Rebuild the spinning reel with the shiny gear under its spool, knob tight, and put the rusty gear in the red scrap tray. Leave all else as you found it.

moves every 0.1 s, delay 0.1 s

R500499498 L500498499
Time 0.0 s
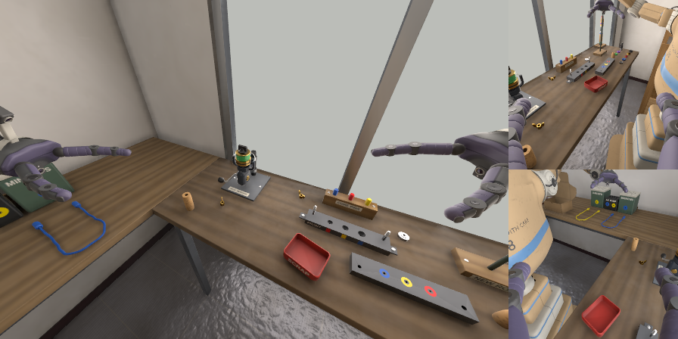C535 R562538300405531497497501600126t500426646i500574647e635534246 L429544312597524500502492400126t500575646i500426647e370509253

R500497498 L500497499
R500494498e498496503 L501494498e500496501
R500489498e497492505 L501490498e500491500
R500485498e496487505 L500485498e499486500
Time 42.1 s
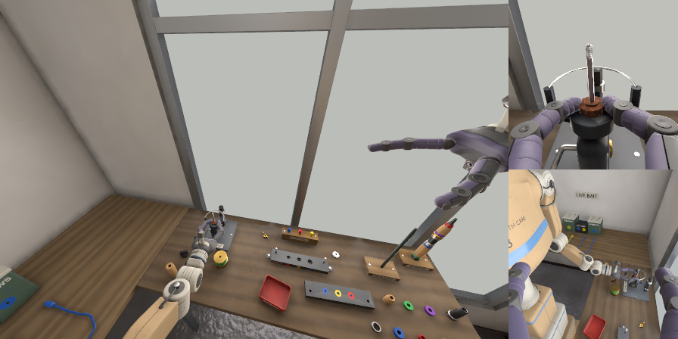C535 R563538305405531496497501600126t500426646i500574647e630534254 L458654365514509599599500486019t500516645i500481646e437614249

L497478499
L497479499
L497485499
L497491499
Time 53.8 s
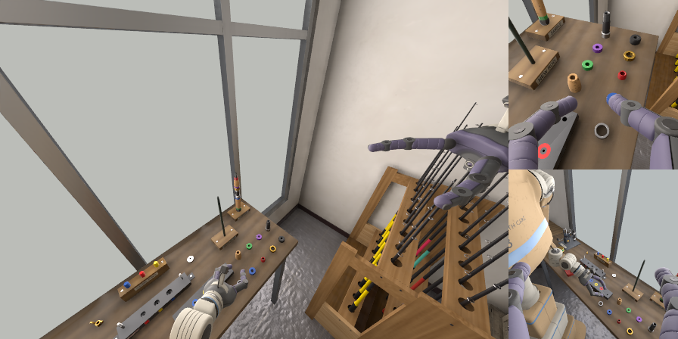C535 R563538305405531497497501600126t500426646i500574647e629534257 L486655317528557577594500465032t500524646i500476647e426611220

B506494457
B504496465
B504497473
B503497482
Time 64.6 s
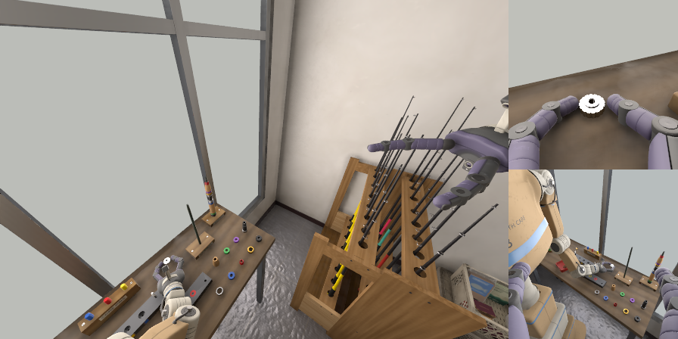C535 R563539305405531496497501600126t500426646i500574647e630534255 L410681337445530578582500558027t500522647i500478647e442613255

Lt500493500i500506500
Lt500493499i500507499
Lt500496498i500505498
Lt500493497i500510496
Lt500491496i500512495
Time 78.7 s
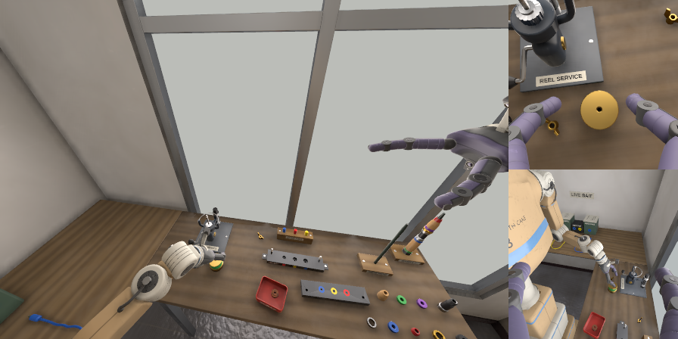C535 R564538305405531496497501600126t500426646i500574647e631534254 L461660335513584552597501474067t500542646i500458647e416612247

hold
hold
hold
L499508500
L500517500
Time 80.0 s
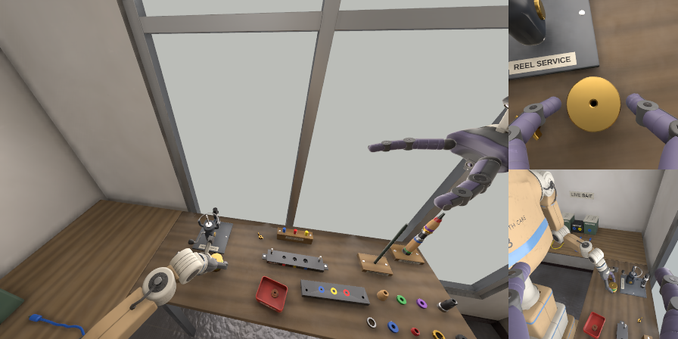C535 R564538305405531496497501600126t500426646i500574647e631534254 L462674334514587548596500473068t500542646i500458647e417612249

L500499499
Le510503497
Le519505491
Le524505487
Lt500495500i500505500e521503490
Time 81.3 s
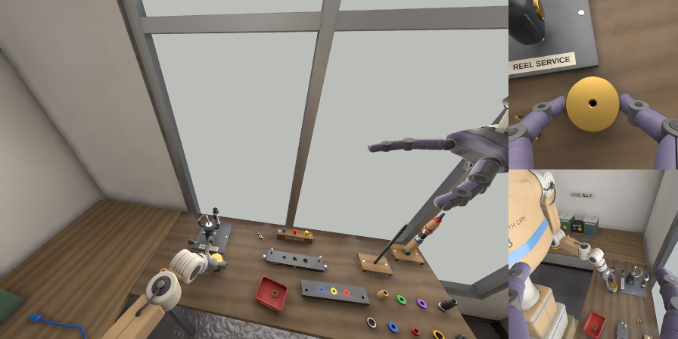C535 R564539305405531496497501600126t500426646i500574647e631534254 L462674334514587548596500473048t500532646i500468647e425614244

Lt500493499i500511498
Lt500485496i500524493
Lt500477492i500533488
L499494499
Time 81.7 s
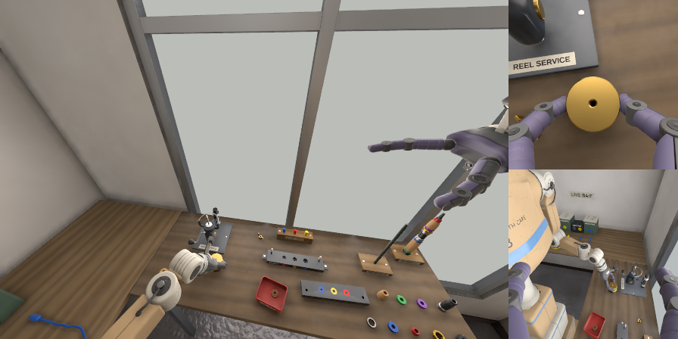C535 R564539305405531496497501600126t500426646i500574647e631534254 L462674334514587548596500473044t500530646i500470646e425614244

L499484499t500477492i500533488
L499472499
L499463500
L498456502501500500500
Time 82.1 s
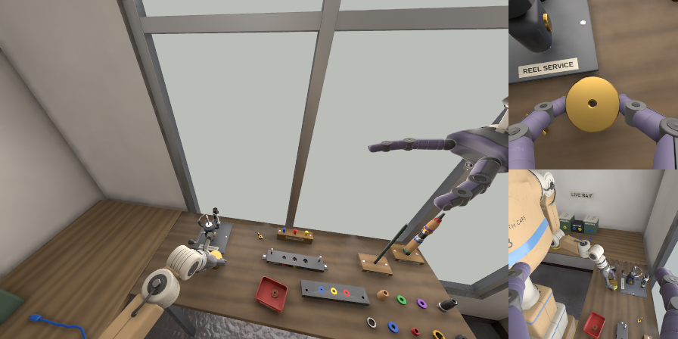C535 R564539305405531496497501600126t500426646i500574647e631534254 L462666334514587548596500473043t500530646i500470646e426614243

L498450504502500500500
L497448505502500499500
L497445505503500499500
L497447507503500499500
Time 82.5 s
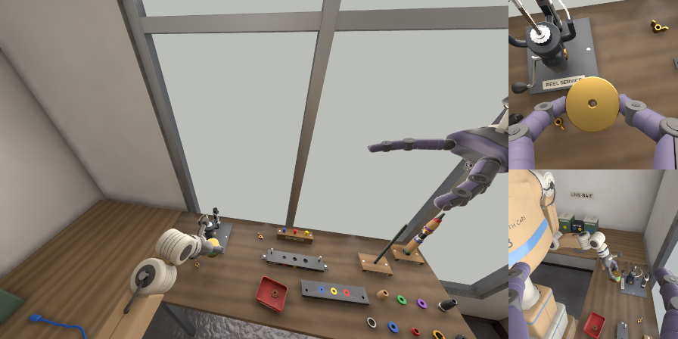C535 R564539305405531496497501600126t500426646i500574647e631534254 L461644336515585551596500472043t500529646i500470646e435615243

L495447512502499500500
L492456520501497500500
L487472534499494500500
L484487544497492500500
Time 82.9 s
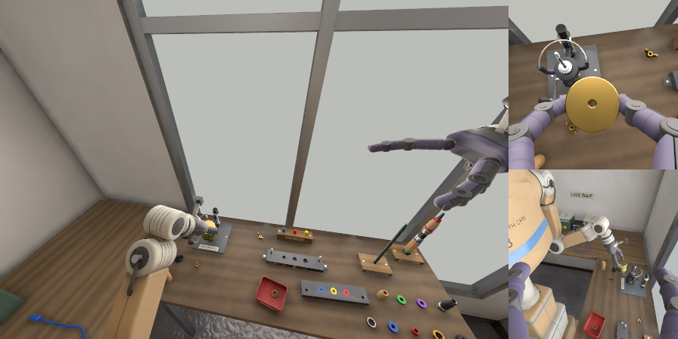C535 R564539305405531497497501600126t500426646i500574647e630534254 L459627342514584553597500475043t500529646i500470646e442614252

L483495545496492501500
L485499539497493501500
L489503528
L492504517500498500500
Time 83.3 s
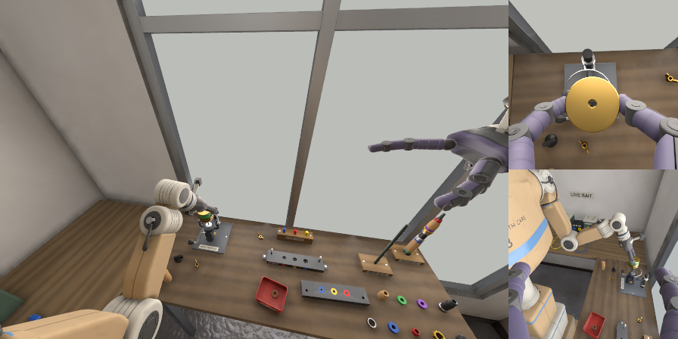C535 R564539305405531497497501600126t500426646i500574647e631534254 L453626359508587549599500485043t500529646i500470646e440609270

L496502507
L498500501
hold
hold
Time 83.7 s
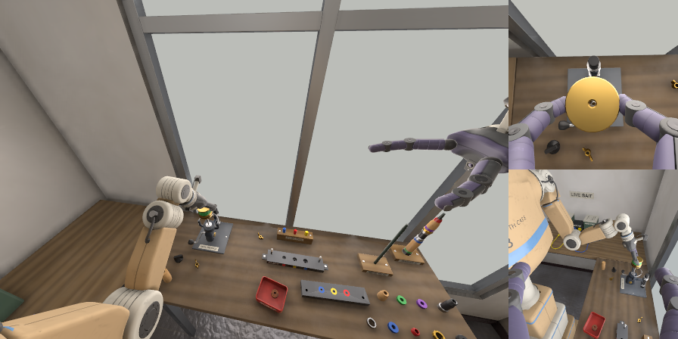C535 R564539305405531497497501600126t500426646i500574647e631534254 L452628362507587549599500486043t500529646i500470646e440607273

L499500499
L500501498
L500503498
L500504498
L499505499
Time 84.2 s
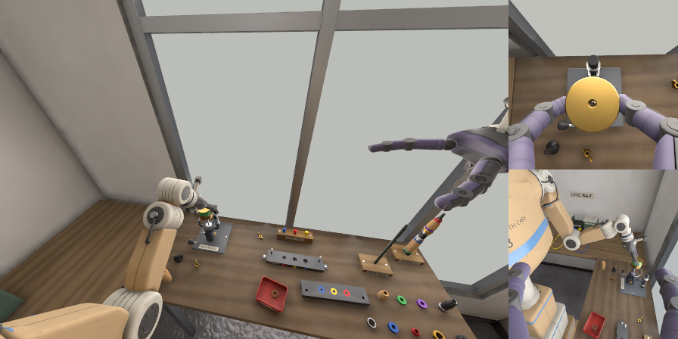C535 R564539305405531496497501600126t500426646i500574647e631534254 L452629362507587549599500486043t500529646i500470646e439608272

L499505499
L499504499
L499504499
L499505499
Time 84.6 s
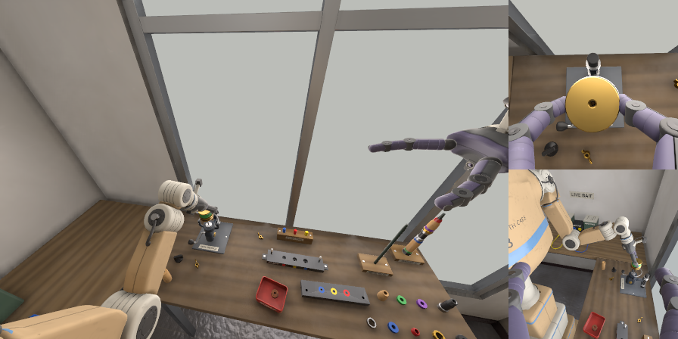C535 R564539305405531496497501600126t500426646i500574647e631534254 L452631362507587549599500486043t500529646i500470646e439608272

L499505499
L499504498
L499504498
L499505499
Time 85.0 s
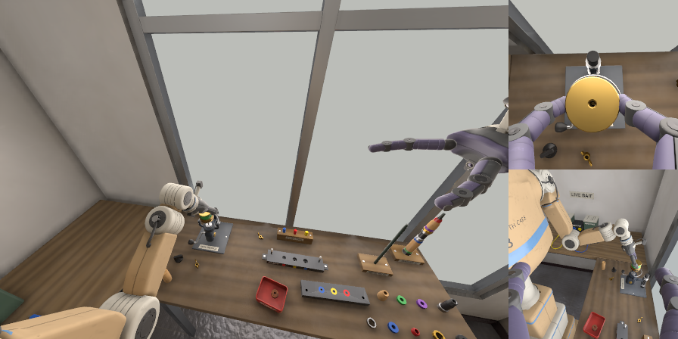C535 R564539305405531496497501600126t500426646i500574647e631534254 L452634362507587549599500486043t500529646i500470646e438609271

L499505499
L499504499
L499504499
L499505499
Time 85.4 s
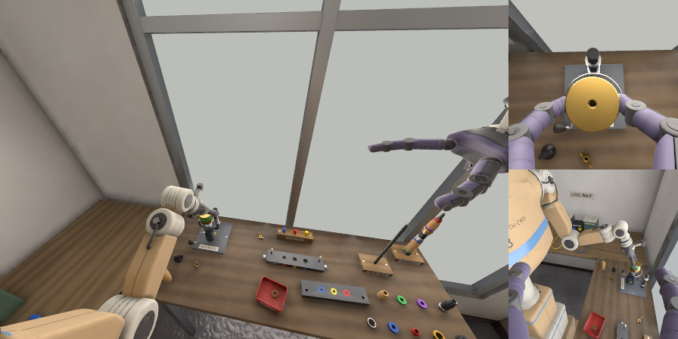C535 R564539305405531496497501600126t500426646i500574647e631534254 L452636362507587549599500486043t500529646i500470646e438609270

L499505499
L499504498
L499504498
L499505499
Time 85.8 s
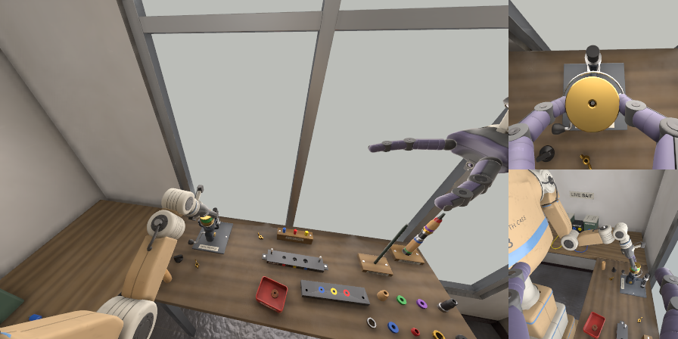C535 R564539305405531496497501600126t500426646i500574647e631534254 L452639362507587550599500486043t500529646i500470646e438609269

L499505499
L499504498
L499504498
L499505498
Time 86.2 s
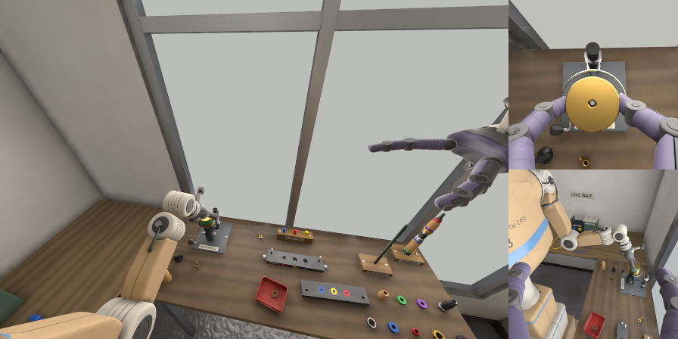C535 R564539305405531496497501600126t500426646i500574647e631534254 L452641362507587550599500486043t500529646i500470646e437610268

L499505498
L499505498
L499503498
hold
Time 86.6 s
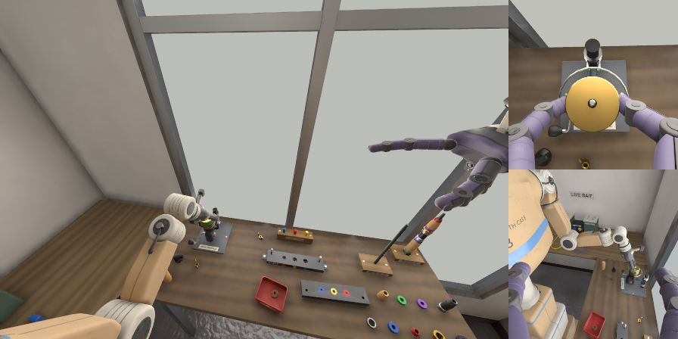C535 R564539304405531496497501600126t500426646i500574647e631534254 L452644362507587550599500486043t500529646i500470646e437610268

hold
Lt500484496i500524493
Lt500495499i500507499
Lt500501500i500499500
L500497499t500503500i500497500
L500486499t500505500i500495500
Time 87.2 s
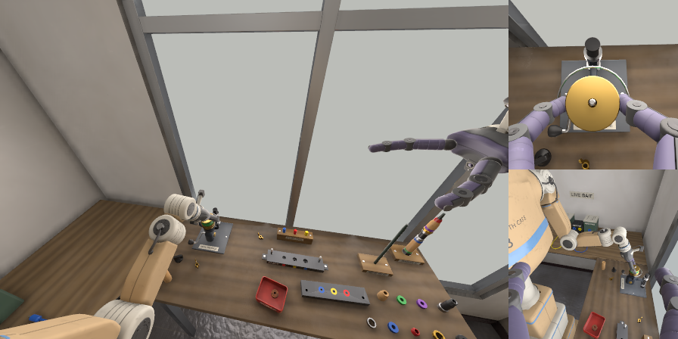C535 R564539305405531497497501600126t500426646i500574647e631534254 L452644362507587549599500486046t500531646i500468647e437610268

L498475498t500509500i500492500
L489473493497496498500t500509500i500492500
L479478486494491495500t500505500i500496500
L472488481493487493500t500501500i500499500
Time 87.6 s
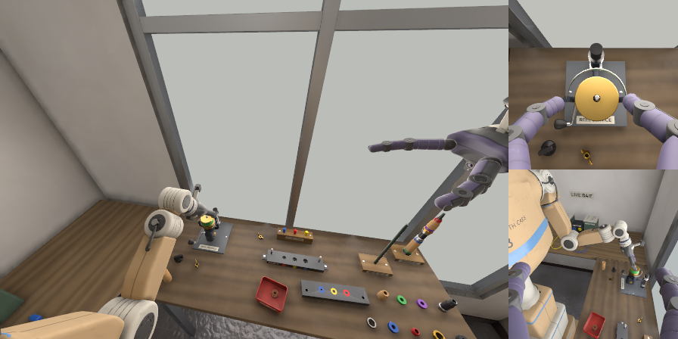C535 R564539305405531496497501600126t500426646i500574647e631534254 L450636360507588548599498489063t500540646i500460647e438609269

L468497478492485493500t500499500i500501500
L467503478491484493500e503501499
L467505478490484494500
L468514479488487496500
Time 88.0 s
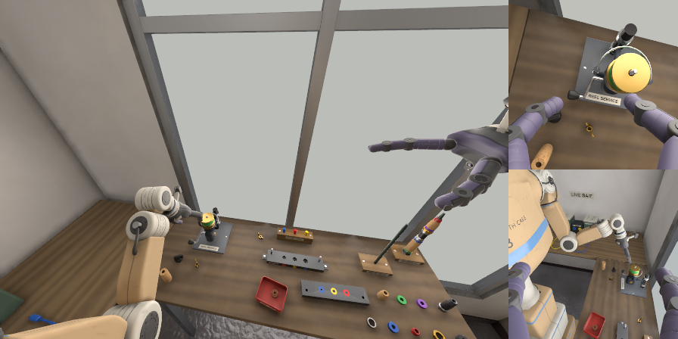C535 R564538305405531496497501600126t500426646i500574647e631534254 L436635351507592538598486514063t500540646i500460647e441610268

L471526481486490499500
L475539485485494501500
L480547489484497503500
L483548491484499504500
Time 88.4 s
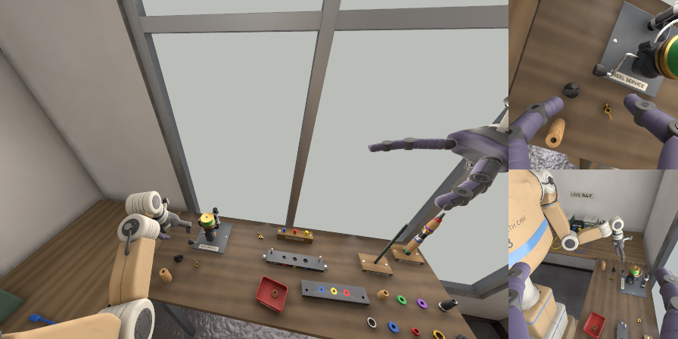C535 R564538305405531497497501600126t500426646i500574647e631534254 L426650344504598518596491526063t500540646i500461647e435610269

L486543491486500504500
L488534492489500503500
L492524494492500502500
L495512497
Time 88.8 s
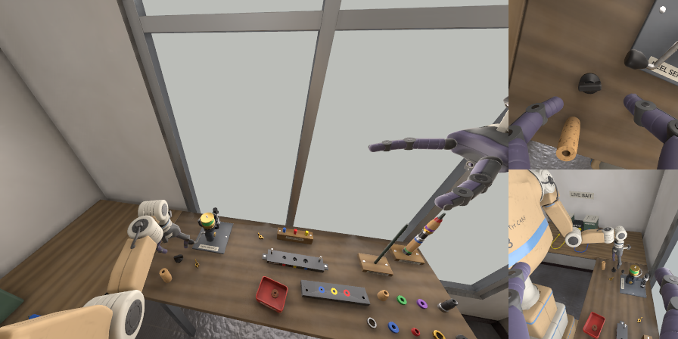C535 R564538305405531497497501600126t500426646i500574647e631534254 L421665341500600502596499527063t500540646i500461647e431608271

L498503498
hold
hold
L500499499
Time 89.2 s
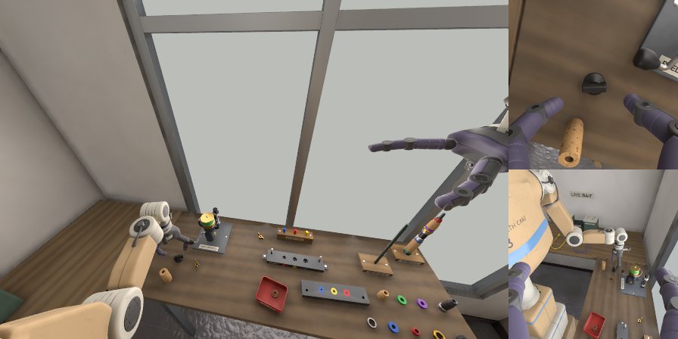C535 R564538305405531497497501600126t500426646i500574647e631534254 L420667341500600500596500527063t500540646i500461647e430608273

hold
L501499499
hold
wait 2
L499507499t500495500i500505500
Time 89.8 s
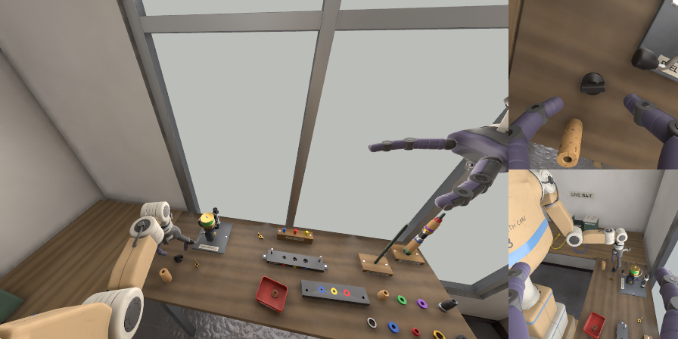C535 R564538305405531496497501600126t500426646i500574647e631534254 L421667341500600500596500527063t500540646i500461647e430608273

L499515499500501500500
L499519499t500495500i500505500
L500517499t500495500i500505500
L500516499t500498500
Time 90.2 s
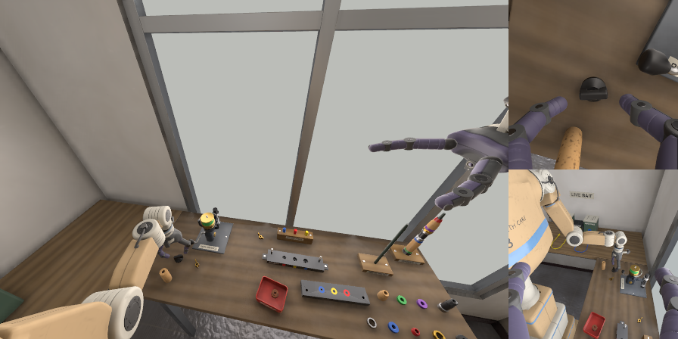C535 R564538305405531497497501600126t500426646i500574647e631534254 L421673340500600500596500526053t500535646i500465647e430608273

L500513499t500491498i500514497
L499508499t500496500i500507499
Lt500487498i500517496
Lt500503501i500495501
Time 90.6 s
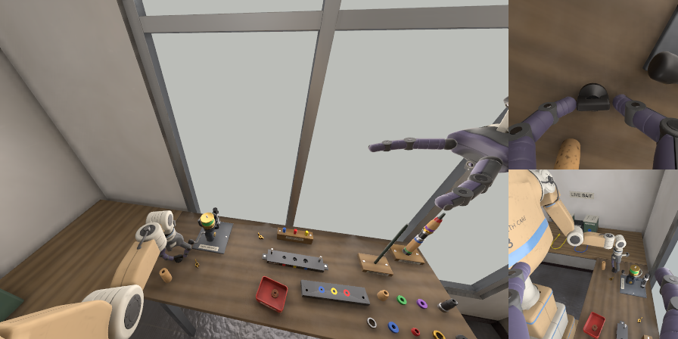C535 R564538305405531497497501600126t500426646i500574647e631534254 L421678340500600500596500526037t500528645i500475645e429607274

Lt500504501
Lt500507501i500490502
Lt500503500i500495501
Lt500495500i500504500
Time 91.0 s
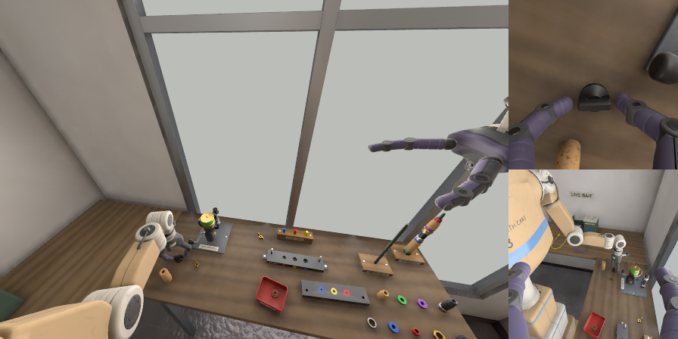C535 R564538305405531496497501600126t500426646i500574647e631534254 L421678340500600500596500526046t500532646i500469647e429607274

L500498500t500495500i500505500
Lt500495500i500505500
Lt500495500i500505500
L500499499t500495500i500505500
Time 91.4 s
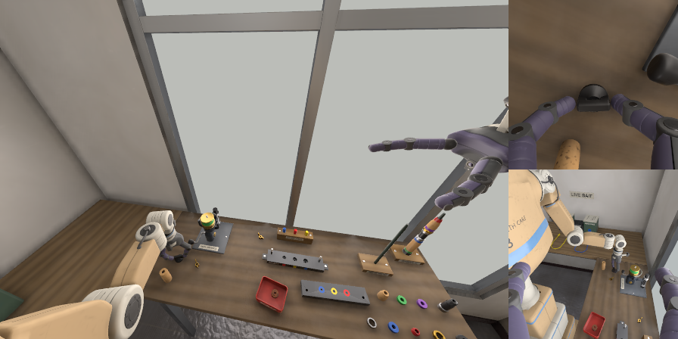C535 R564538305405531496497501600126t500426646i500574647e631534254 L421678341500600500596500526035t500526646i500474647e429607274

Lt500495500i500505500
Lt500497499i500505499
Lt500489496i500517494
L499492499t500481492i500528488
L499480499t500479491i500531486
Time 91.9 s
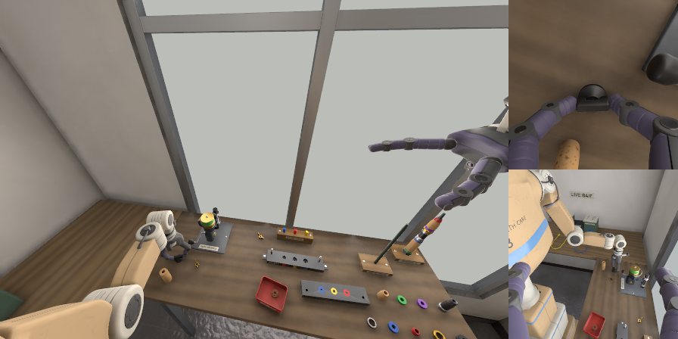C535 R564538305405531496497501600126t500426646i500574647e631534254 L421678341500600500596500526030t500523646i500477647e429607274

L501466500502502499500t500479491i500531486
L504455501506505499500
L507450502509508499500t500480492
L510447504512511498500
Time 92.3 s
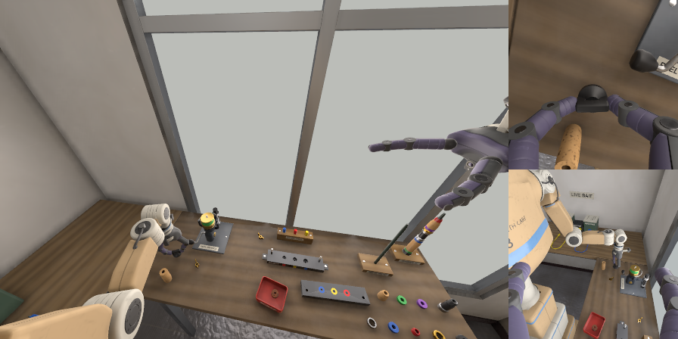C535 R564538305405531496497501600126t500426646i500574647e631534254 L422663341501600506598498522028t500521645i500477646e432609270

L510447505513513498500
L511446505514513499500e521499500
L515450508511512500500
L523455514506510501500
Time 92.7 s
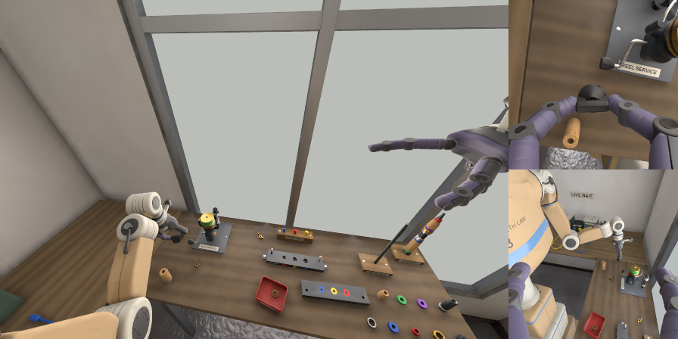C535 R564538305405531496497501600126t500426646i500574647e631534254 L427642344505597524600494504028t500521645i500477646e439609269

L533466520497507502500
L540481524488504503500
L542491527484501503500
L540496526483500503500
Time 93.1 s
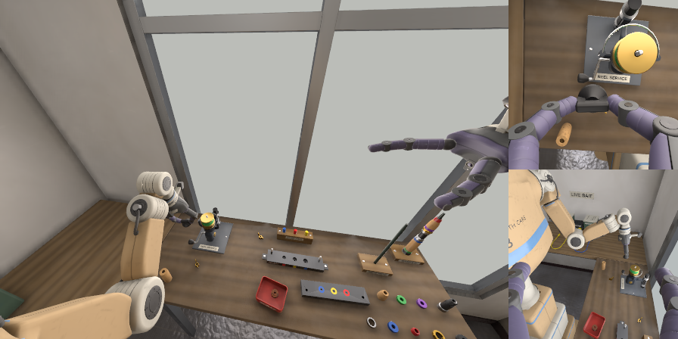C535 R564538305405531497497501600126t500426646i500574647e631534254 L439631352504598519600497496028t500521645i500477646e440604280

L531499523487500503500
L519504519493500501500
L508506513
L502503506500500499500
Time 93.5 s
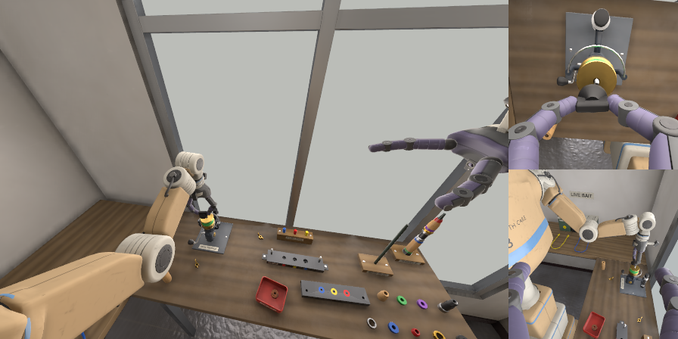C535 R564539304405531497497501600126t500426646i500574647e631534253 L451631361499600500600501496028t500521645i500477646e442590295

hold
hold
hold
hold
hold
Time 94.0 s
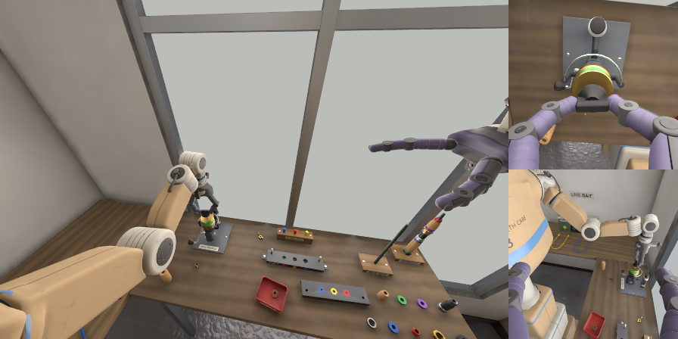C535 R564538304405531496497501600126t500426646i500574647e631534253 L452633363500600500600500496028t500521645i500477646e443589297

L499499498
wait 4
L499500499
L499502499
L499504499
L499505498
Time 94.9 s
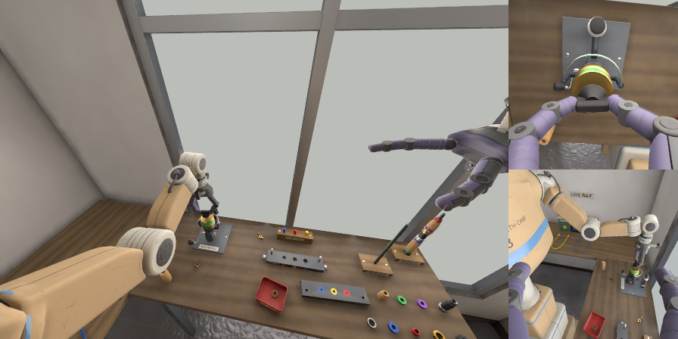C535 R564538304405531496497501600126t500426646i500574647e631534254 L452633363500600500600500496028t500521645i500477646e442589297

L499505498
L499504499
L499504499
L499502498
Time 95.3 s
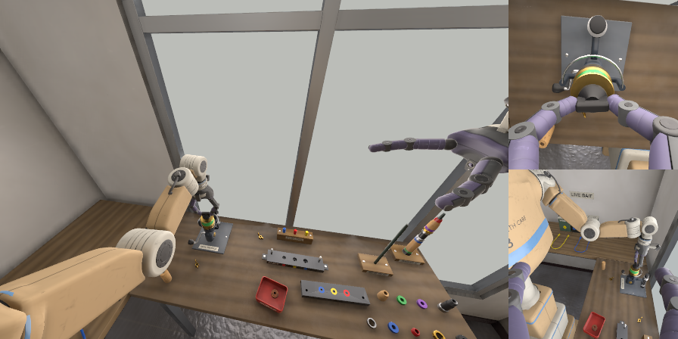C535 R564538304405531496497501600126t500426646i500574647e631534254 L452636363500600500600500496028t500521645i500477646e442589296

L499501498
hold
hold
L499498498500503500500
L498498498500507500500
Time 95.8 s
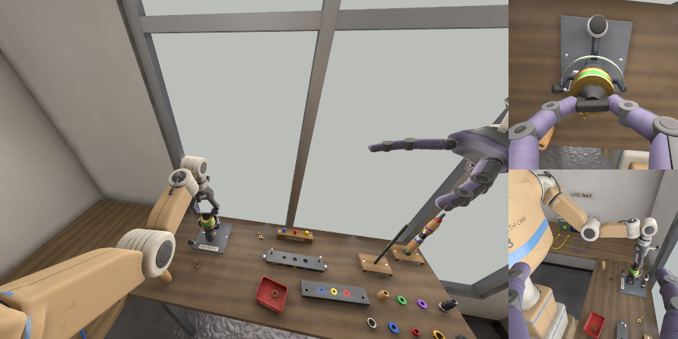C535 R564538304405531496497501600126t500426646i500574647e631534253 L452637363500600500600500496028t500522645i500477646e442590296

L498498499500518500500
L498498498500530500500
L498498498500543499500
L498499499500550499500
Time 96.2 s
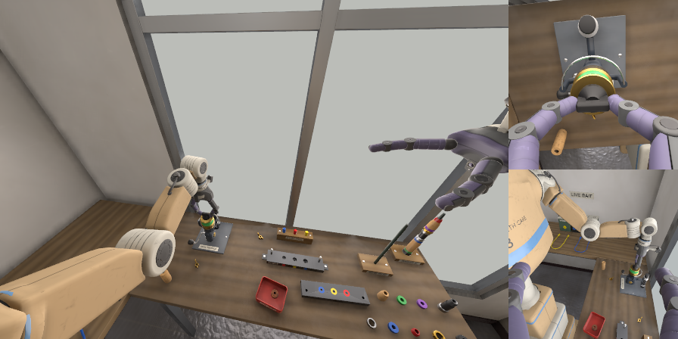C535 R564538304405531496497501600126t500426646i500574647e631534253 L452637363499600500596501472028t500522645i500478646e442589296

L498498499500554500500
L498498499500557500500
L498498499500558500500e497487511
L498498499500555500500
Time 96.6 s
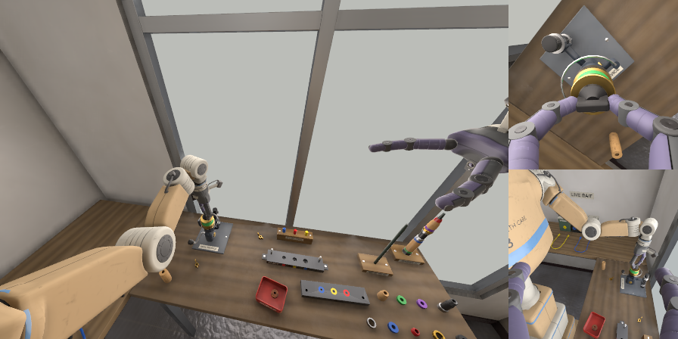C535 R564538304405531497497501600126t500426646i500574647e631534254 L452637363499600500553500415028t500522645i500478646e442588298

L498498499500549499500
L498498499500539499500
L498498500500523500500
L498498500500509500500
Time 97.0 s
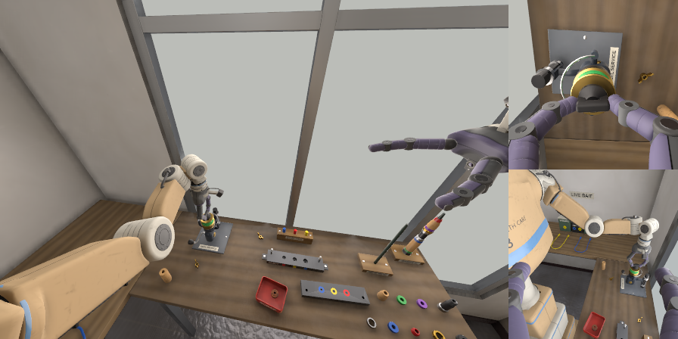C535 R564538304405531497497501600126t500426646i500574647e631534254 L452637363500600500487500401028t500522645i500478646e441584301

hold
hold
Lt500489497i500516495
L498497499t500499500i500501500
Lt500502500i500498500
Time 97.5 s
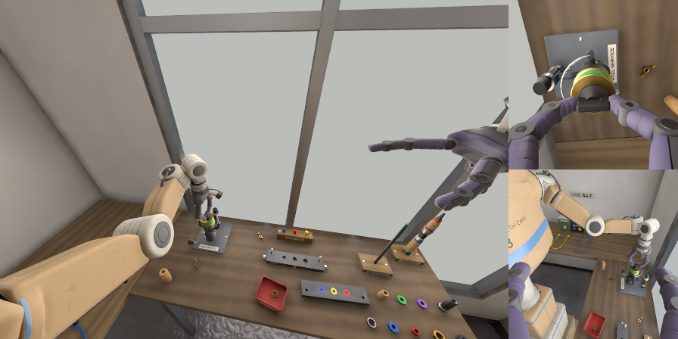C535 R564538305405531496497501600126t500426646i500574647e631534254 L452637363500600500479500402028t500523646i500478646e441584301

L500496499t500504500i500496500
L507495500501500499500t500505500i500494500
L514494501503500499500t500505500
L512495504504497499500t500504499
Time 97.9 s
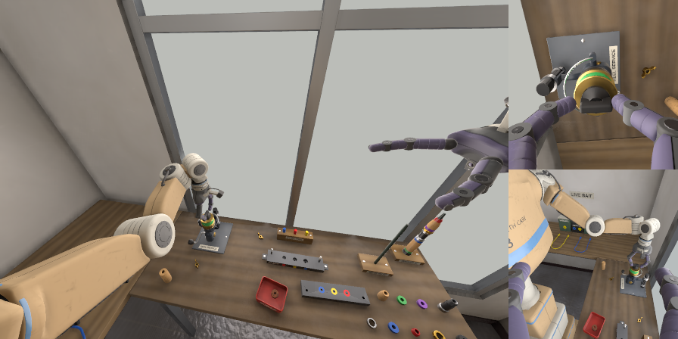C535 R564538304405531496497501600126t500426646i500574647e631534253 L454636363500600501479501402039t500529646i500473646e442583301

L503496507504494499500
L490497505502491499500t500501500
L482499501500491500500t500499500
L480499501499492500500t500499501
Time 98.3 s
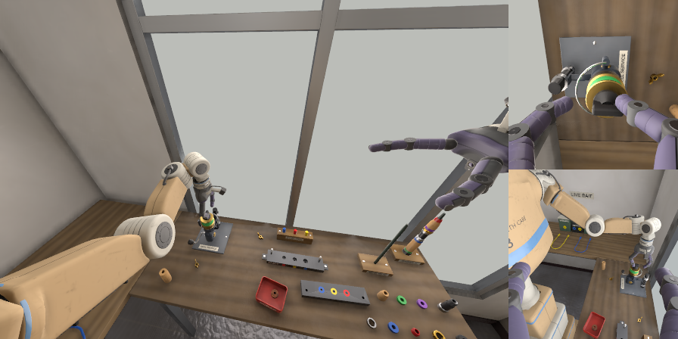C535 R564538304405531496497501600126t500426646i500574647e631534253 L454635366501600505488505401044t500531645i500471646e442583301

L481498504501492499500
L485498508503492498500
L489498512504492498500t500497500
L495497513505492498500
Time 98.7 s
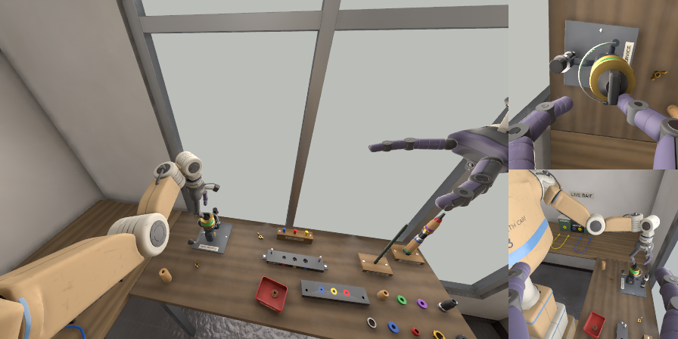C535 R564538304405531497497501600126t500426646i500574647e631534254 L448635369502600506500506400045t500533647i500471646e438583302

L500497513506491498500t500495499
L506498510506492498500t500495499
L510497506505492498500t500495499
L514498501502492498500
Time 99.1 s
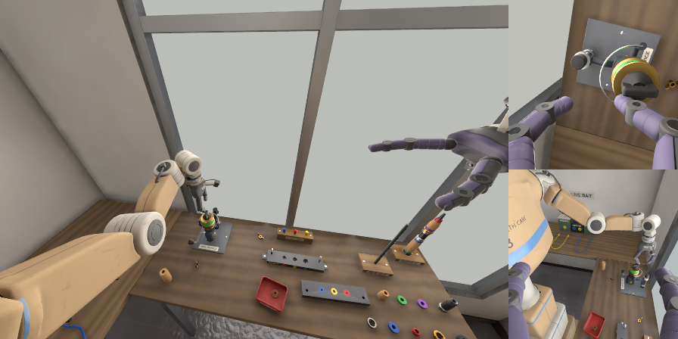C535 R564538304405531496497501600126t500426646i500574647e631534254 L449634375503599514513514402041t500529646i500471646e437583302

L514498496500491499500
L511499490498492499500
L508500486497492500500t500502500
L503501484495492500500t500504501
